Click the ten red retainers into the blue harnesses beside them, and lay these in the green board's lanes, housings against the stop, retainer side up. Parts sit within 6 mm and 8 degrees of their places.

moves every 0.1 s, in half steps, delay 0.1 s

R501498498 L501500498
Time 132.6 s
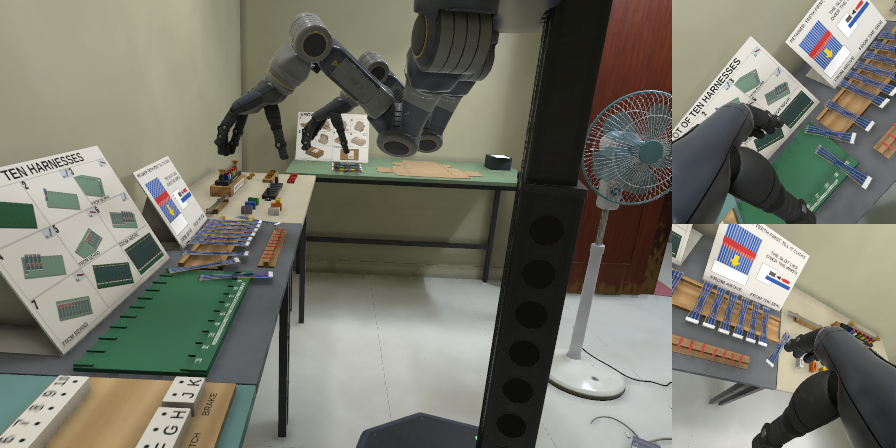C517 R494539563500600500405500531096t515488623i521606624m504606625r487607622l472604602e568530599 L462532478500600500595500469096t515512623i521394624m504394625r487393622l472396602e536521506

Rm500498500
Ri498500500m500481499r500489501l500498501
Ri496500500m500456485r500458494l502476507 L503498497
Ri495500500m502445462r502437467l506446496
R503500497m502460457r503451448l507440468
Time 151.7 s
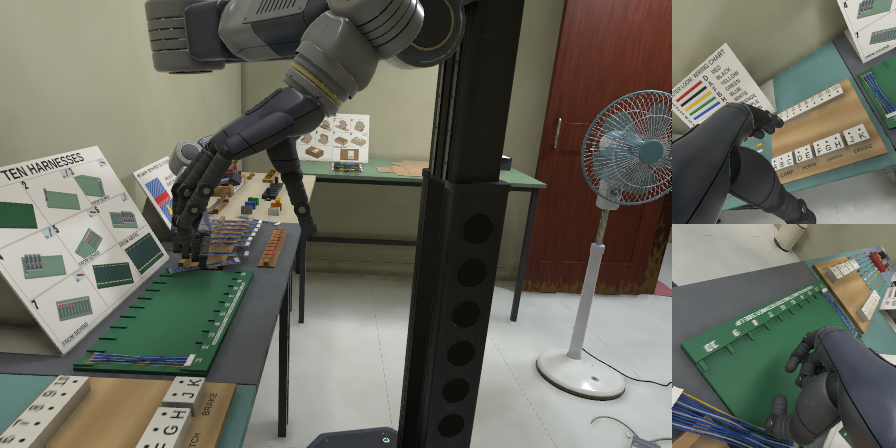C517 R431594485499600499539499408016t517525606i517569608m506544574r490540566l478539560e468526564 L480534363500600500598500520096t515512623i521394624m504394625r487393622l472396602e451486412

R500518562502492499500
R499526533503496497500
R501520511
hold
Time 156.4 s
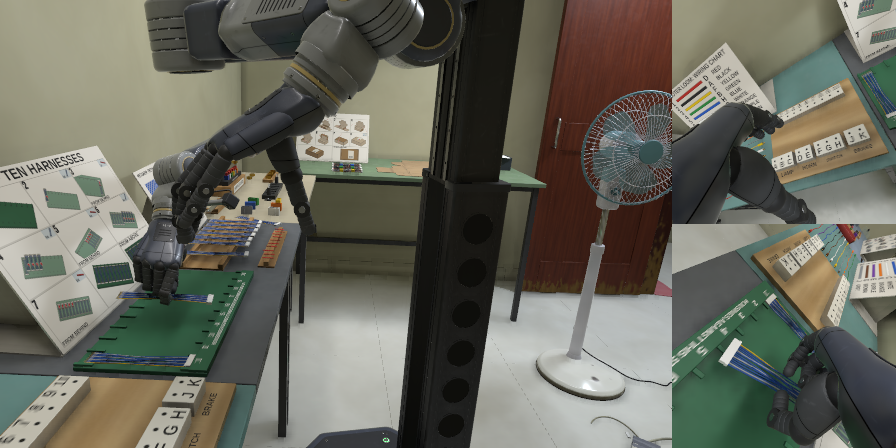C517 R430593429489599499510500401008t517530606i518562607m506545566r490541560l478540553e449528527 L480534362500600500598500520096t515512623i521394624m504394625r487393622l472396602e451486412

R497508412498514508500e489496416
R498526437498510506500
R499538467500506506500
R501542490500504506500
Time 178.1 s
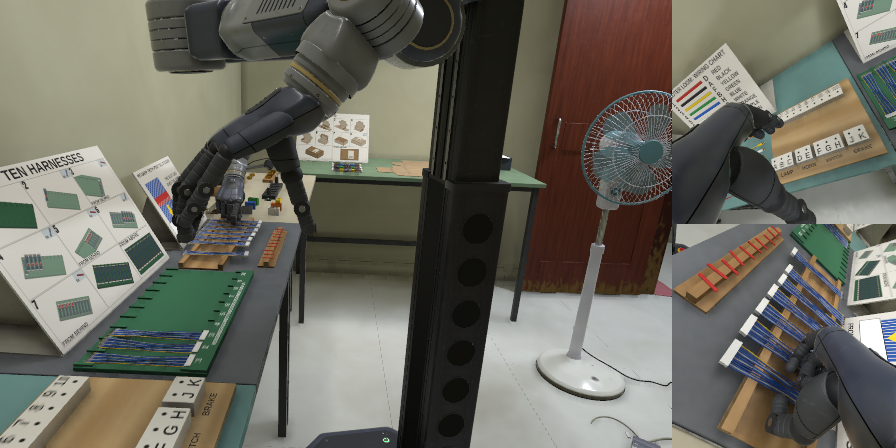C517 R429602581500600500502500400011t517528607i517565608m506543574r490540566l479539560e485512583 L480534363500600500598500520096t515512623i521394624m504394625r487393622l472396602e451486412

Rt500502500
Rt499499499i500498498m500500499r500500499
Rt499500499i500496498m500500497r500500497l501500498
Rt500500499
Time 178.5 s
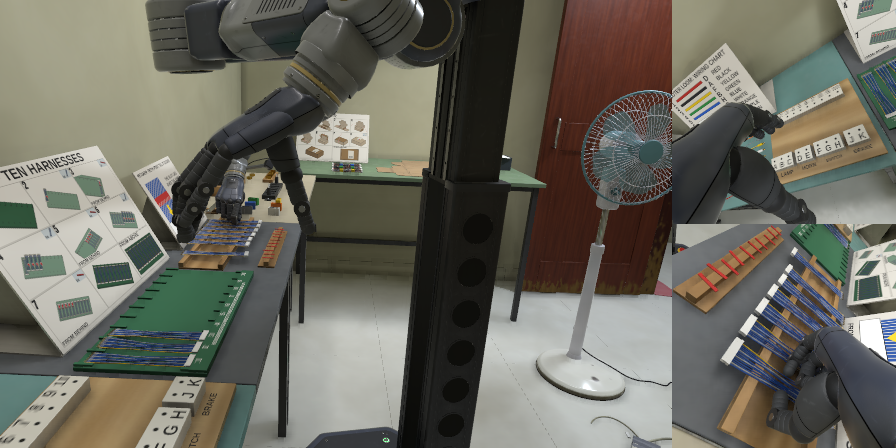C517 R429602581500600500502500400009t517529606i518562607m506543574r490540565l479539559e485512583 L480534363500600500598500520096t515512623i521394624m504394625r487393622l472396602e451486412

Rt501503499m500500497r500500497l501500497
Rm500500497r500500497
Ri500497499m500500497l500500498
Rm500500497r500501498l500501498
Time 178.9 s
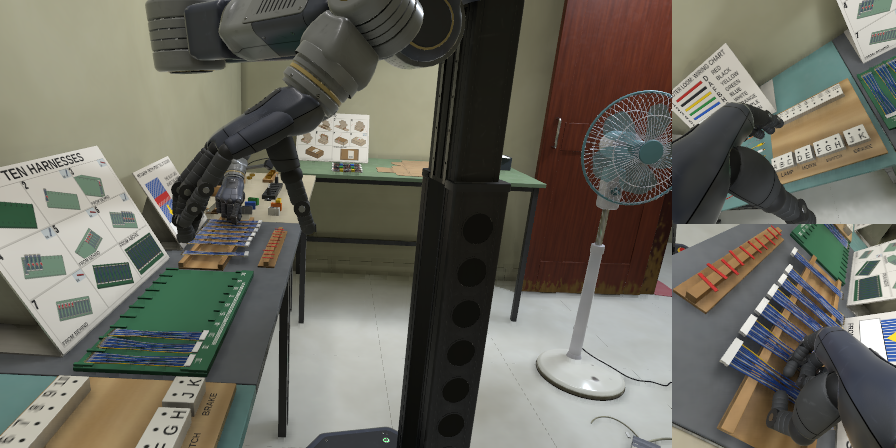C517 R429602581500600500502500400008t518530607i518562608m506543569r490540562l479539556e485512583 L480534363500600500598500520096t515512623i521394624m504394625r487393622l472396602e451486412

R501486498
R501466496499500502500
R503456482m500501499r500501498l500501499e526474517
R503462457501500502500e531478517
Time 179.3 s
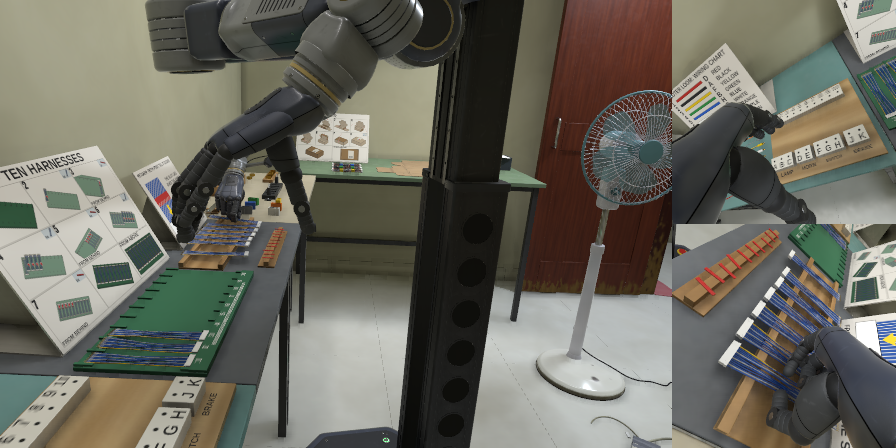C517 R429597580499600500501500400008t518530607i518562608m506544567r490541560l479540555e488509585 L480534363500600500598500520096t515512623i521394624m504394625r487393622l472396602e451486412

R502476432e530488510
R502490409499500502500e524500504
R501496397e518504501
R500498392499500502500e509506498
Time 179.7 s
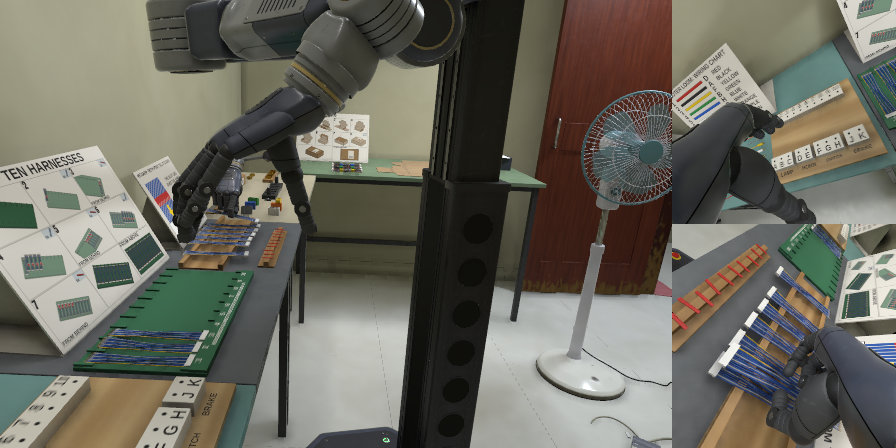C517 R429593564498600500502500400008t518530607i518562608m506544566r490542559l478541554e494508587 L480534363500600500598500520096t515512623i521394624m504394625r487393622l472396602e451486412

R500498392499500504500e501510496
R502498391e493508496
R502498393e485508494
R500498392499500502500e477508492
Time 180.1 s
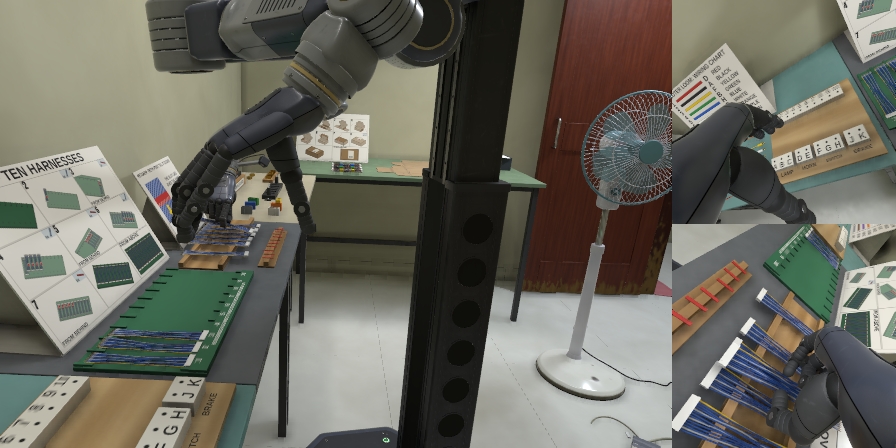C517 R430593541497600500502500400008t518530607i518562608m506544566r490542559l478541554e493510586 L480534363500600500598500520096t515512623i521394624m504394625r487393622l472396602e451486413

R500498392499500504500e470510490
R500498392e462510488
R501498395e455510484
R501498395499502502500e447508480
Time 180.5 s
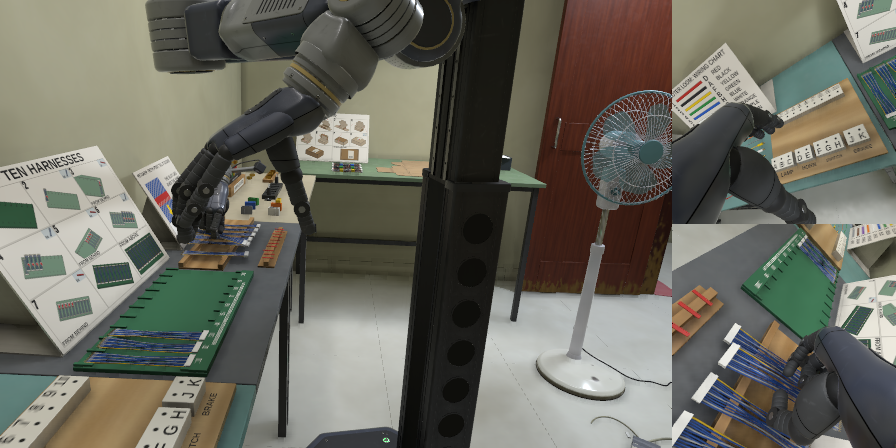C517 R430593517495600500502500400008t518530607i518562608m506544566r490542559l478541554e484511583 L480534363500600500598500520096t515512623i521394624m504394625r487393622l472396602e451486413

R502498393499502504500e443510474
R502498393499500504500e437510466
R499498394e432512459
R499498394499500504500e430512452
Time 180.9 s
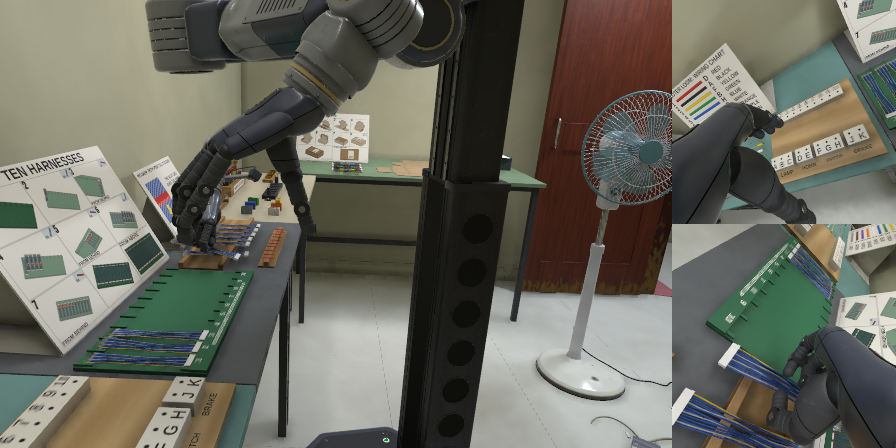C517 R430593494494600500501500400008t518530607i518562608m506544566r490542559l478541554e471513576 L480534363500600500598500520096t515512623i521394624m504394625r487393622l472396602e451486412

R502498393
R502498393
R501498395499500502500
R499498396499500504500t499501499i501496499e444516425
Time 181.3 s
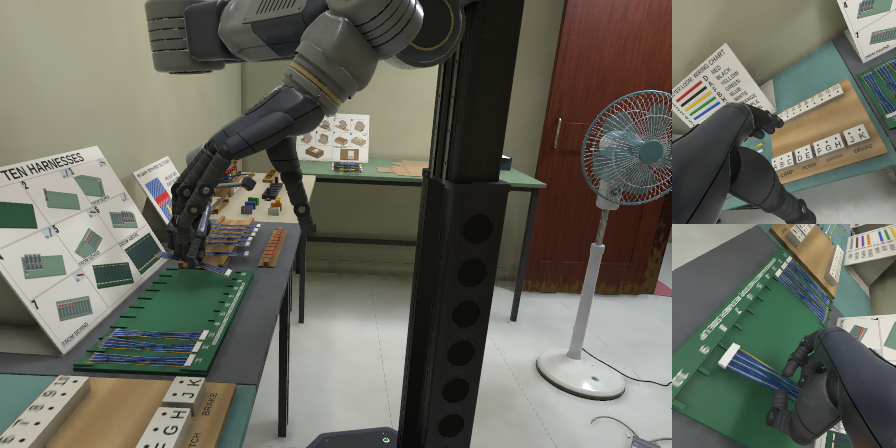C517 R430593470493600500501500400008t518530607i518562608m506544566r490542559l478541554e457517562 L480534363500600500598500520096t515512623i521394624m504394625r487393622l472396602e451486412

R501498395
R501498395499502504500
R501500397
R500500401e467510408
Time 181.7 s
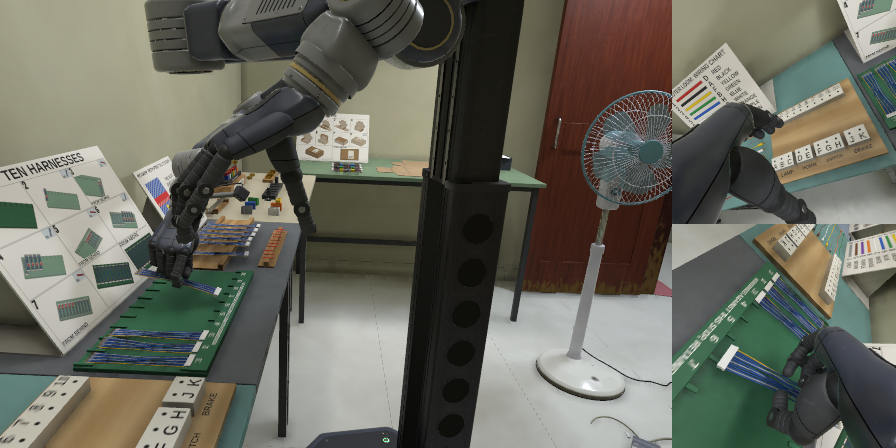C517 R430593447491600500501500400008t518530607i518562608m506544566r490542559l478541554e448521543 L480534363500600500598500520096t515512623i521394624m504394625r487393622l472396602e451486412

R500510415499500504500e474506419
R499526442
R502538469
R500540492499500504500
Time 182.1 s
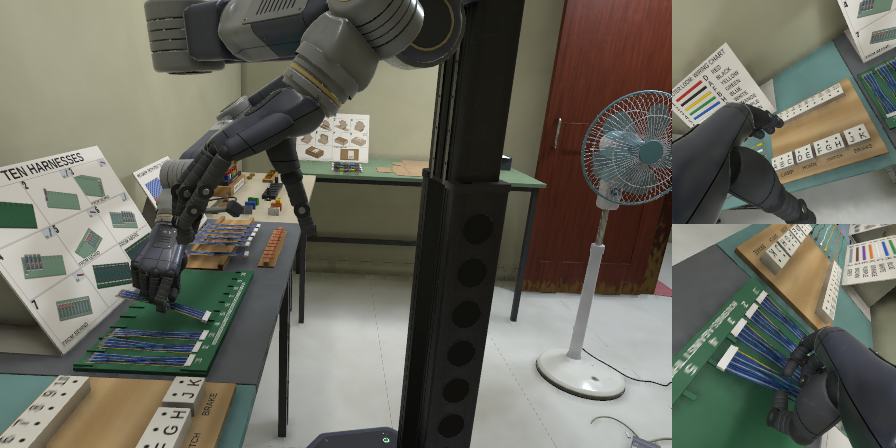C517 R431597430490599500501500400008t518530607i518562608m506544566r490542559l478541554e445523529 L480534362500600500598500520096t515512623i521394624m504394625r487393622l472396602e451486412

R499530502
hold
hold
hold
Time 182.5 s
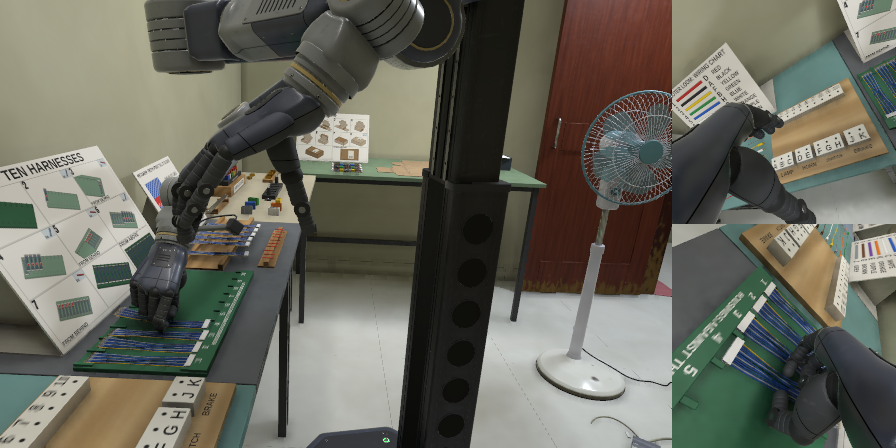C517 R430602430488599500501500400008t518530607i518562609m506544566r490542559l478541554e446525528 L480534362500600500598500520096t515512623i521394624m504394625r487393622l472396602e451486412

hold
hold
R503500503
hold
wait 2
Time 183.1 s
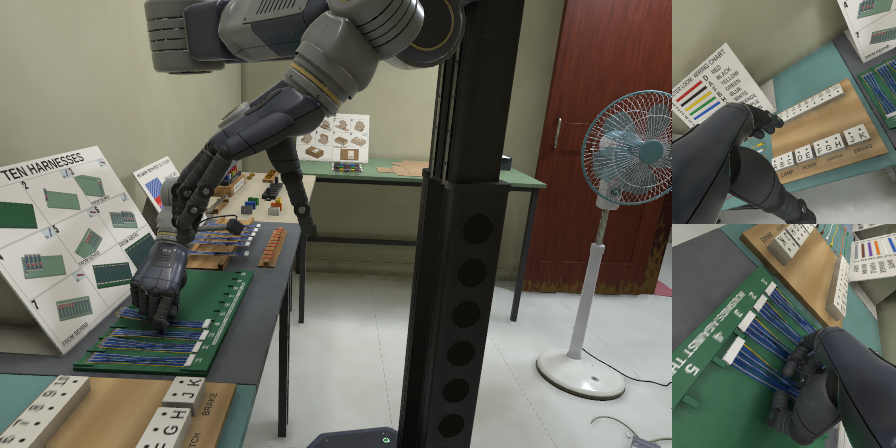C517 R431602430488599500501500400008t518530607i518562609m506544566r490542559l478541554e446525528 L480534362500600500598500520096t515512623i521394624m504394625r487393622l472396602e451486412

R506498502
R510498501
R511500499
R510500501502502501500
hold
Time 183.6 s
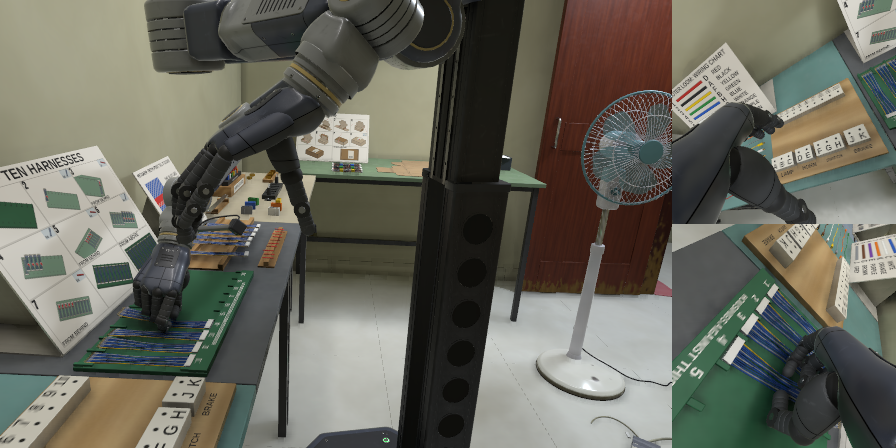C517 R432603430488599500501500400008t518530607i518562609m506544566r490542559l478541554e447526528 L480534362500600500598500520096t515512623i521394624m504394625r487393622l472396602e451486412

R504498501500500500500
hold
hold
R502498501499500496500i500497499
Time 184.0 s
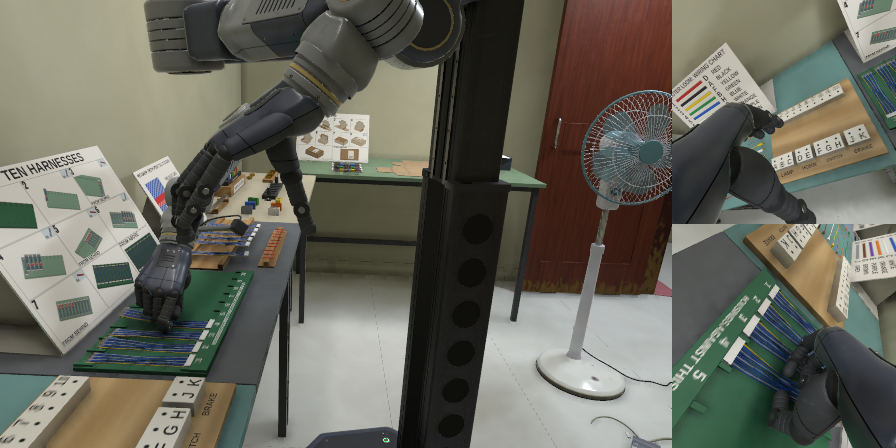C517 R432602430488599500500500400008t517530607i518562609m506544566r490542559l478541554e447526529 L480534362500600500598500520096t515512623i521394624m504394625r487393622l472396602e451486412

R502496501500500492500i500499500
R502494501501500490500t500499500i500501500
R499494502499500489500t500497500i500502500
R499494502498500491500t500495501i500504499
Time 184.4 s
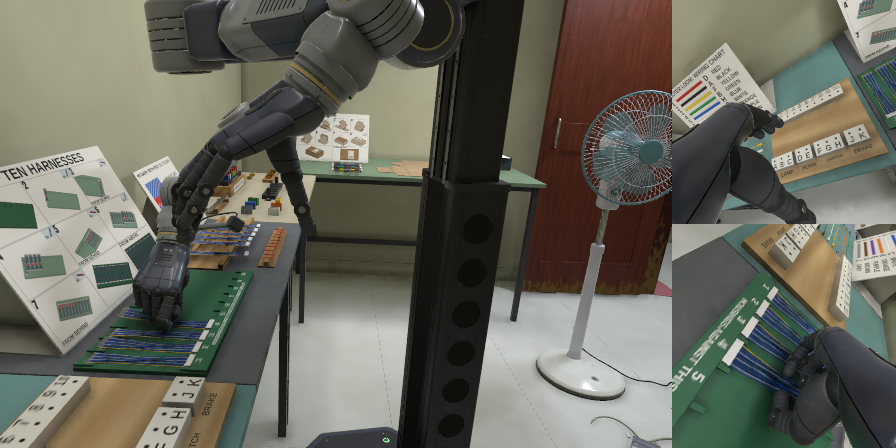C517 R433602430495600500500500400009t517530606i518563609m506544566r490542559l478541554e446525528 L480534362500600500598500520096t515512623i521394624m504394625r487393622l472396602e451486412

R499494502500500492500t500495500i500506499
Rt500498500m500499504r500500502l500500502e495492495
Ri499502500m500499505r500500504
Rm500500506
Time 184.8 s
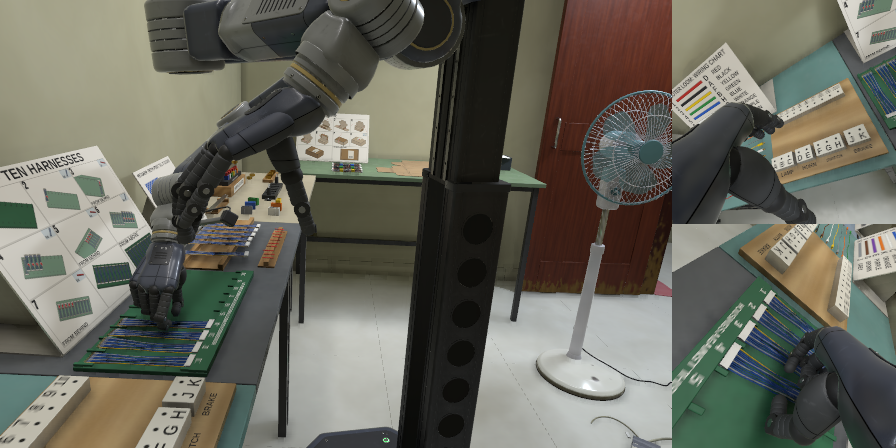C517 R432601430500600500501500400016t517525607i518569608m506544569r490542560l478541555e445524527 L480534362500600500598500520096t515512623i521394624m504394625r487393622l472396602e451486412

Rm500500504r500500503l500500502
R501494502
R502478507r500500502l500500502
R502462517m500500501
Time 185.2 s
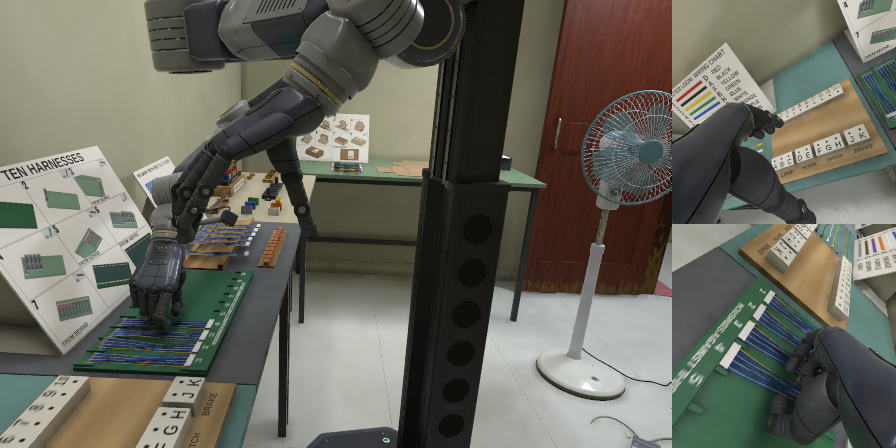C517 R432600430500600500501500400016t517525607i517569608m506543573r490541564l478541557e445523528 L480534362500600500598500520096t515512623i521394624m504394625r487393622l472396602e451486412

R501464542
R502478569r500499501l500499501e511490565
R502490592e522492580
R503496604r500499501e534494588
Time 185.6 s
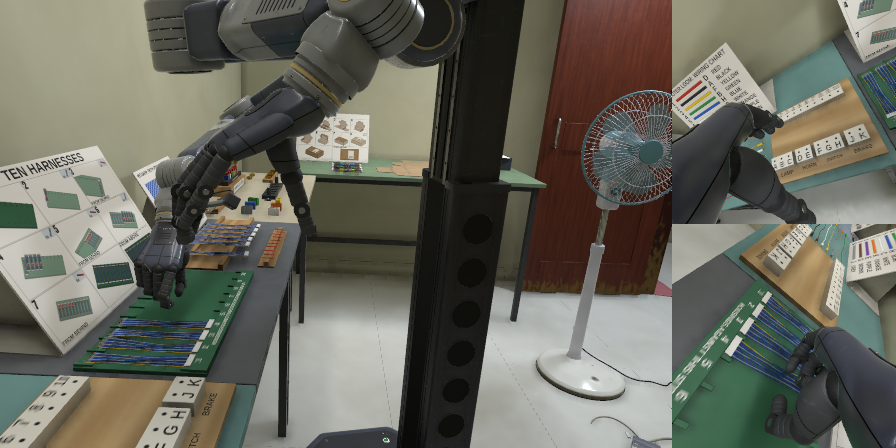C517 R432594441499600500500500400016t517525607i517569608m506543574r490541565l478540558e447521542 L480534362500600500598500520096t515512623i521394624m504394625r487393622l472396602e451486412

R503498606l501499501e543492586
R503500606501498498500e547490579
R502500608e553488574
R502500608e556488569
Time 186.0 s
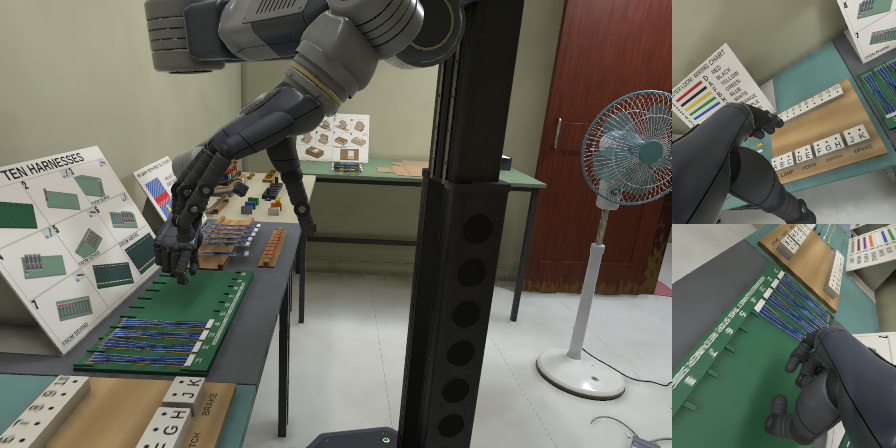C517 R432594465500600500501500400016t517525607i517569608m506543574r490540566l479539560e458519561 L480534363500600500598500520096t515512623i521394624m504394625r487393622l472396602e451486412

R503500606e558486563
R503500606e560486555
R501500606e561486550
R501500606e559488541
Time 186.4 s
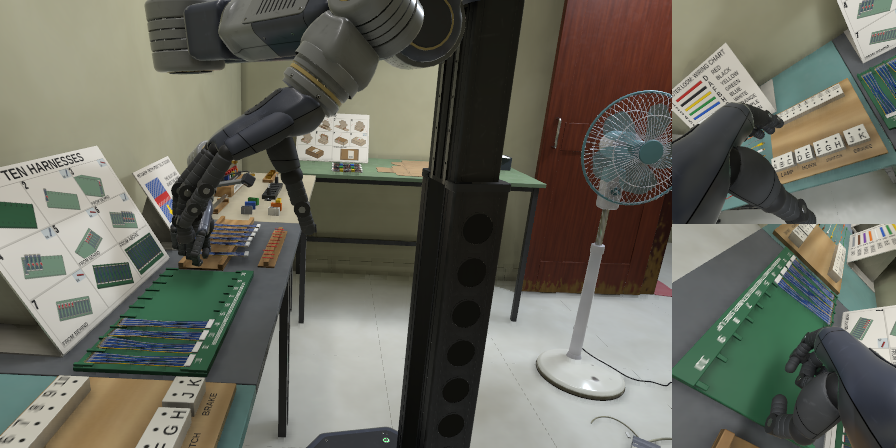C517 R431594488500600500501500400016t517525607i517569608m506543574r490540566l479539560e472516575 L480534363500600500598500520096t515512623i521394624m504394625r487393622l472396602e451486412

R503500606e559490535
R503500606e554488529
R501498606e548488523
R501498606e542488520
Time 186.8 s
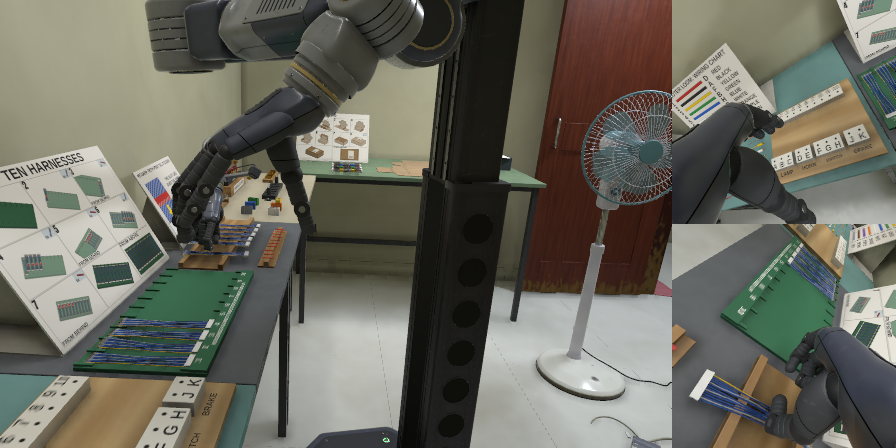C517 R431594512500600500501500400016t517525607i517569608m506543574r490540566l479539560e485514582 L480534363500600500598500520096t515512623i521394624m504394625r487393622l472396602e451486412

R503500606500498500500e536490514
R501500606e530490512
R501500606e518490509
R503500606
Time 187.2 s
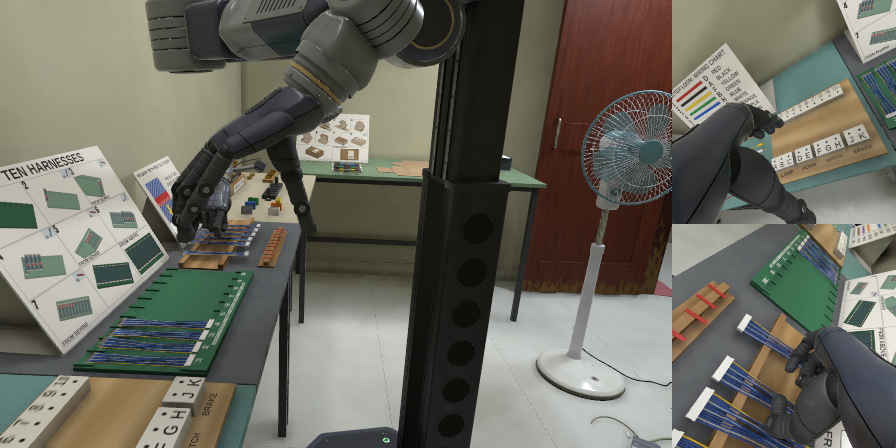C517 R430594535500600499502499400016t517525607i517569608m506543574r490540566l479539560e492511585 L480534363500600500598500520096t515512623i521394624m504394625r487393622l472396602e451486412

R503498606
R501500604e499492504
R502500600e489490503
R502502592502498499500e484494500
